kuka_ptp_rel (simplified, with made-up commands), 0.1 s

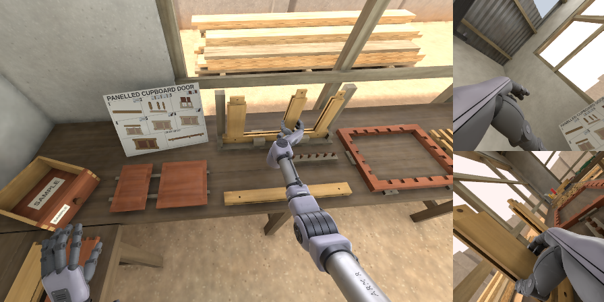R joints 42 8 46 96 41 -3, 769 -440 143, 98 -17 -6, -17 -98 4, 47, tips 15 14 124, 23 77 125, 5 77 125, -14 79 122, -33 73 109. L joints -39 30 135 59 32 -42, 397 330 231, 98 0 -18, -18 0 -98, 96, tips 15 12 123, 26 -105 124, 5 -106 125, -16 -106 122, -40 -102 103. Torso joints 428. Base. Head -12 54. Camera 232 -15 752, 58 -12 -81, -21 -98 0

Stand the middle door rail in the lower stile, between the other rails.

R: PTP_REL {A1 0.63, A2 -0.14, A3 -1.51, A4 -1.18, A5 -0.03, A6 1.36}
R: GRIP(32.4)
